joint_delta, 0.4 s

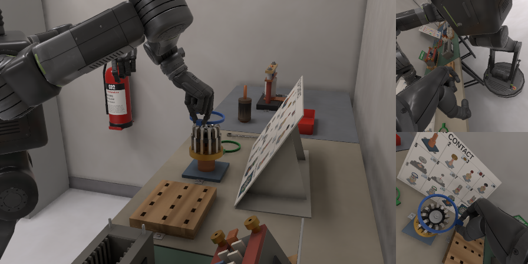R joints 119 23 -119 108 80 -88 125, 467 -135 1091, -2 -1 -100, 71 -70 -1, 2, tips 17 35 124, 16 59 126, 7 45 63, -10 43 56, -22 42 51. L joints 92 54 -76 108 129 -88 -63, 339 172 1152, 0 0 -100, 51 86 0, 30, tips 16 -16 107, 16 -78 108, 6 -43 74, -10 -40 66, -21 -39 59. Torso joints 376. Base. Camera 18 -1015 1430, 42 84 -36, 89 -45 -1

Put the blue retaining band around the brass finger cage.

R492459490473501473482498t506538479i509459475m500500500r500499500l500500500 L500500500500500500500501t500500500i500500500m500500499r500500500l500500500 B500500500
